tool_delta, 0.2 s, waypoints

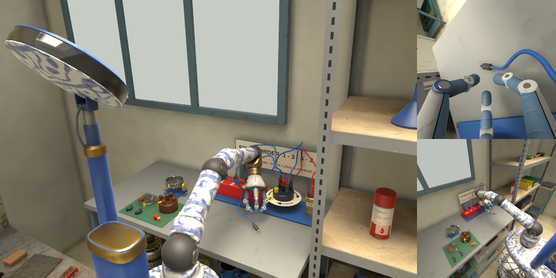R 163 811 1241, -3 79 -61, 7 61 79, 27, tips 0 -21 147, 19 10 147, -18 11 147. Base. Camera 879, -2 36 93, 100 5 0

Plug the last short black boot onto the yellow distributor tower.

R507494512490487476500t500500500i500500500m499500499 B500500500
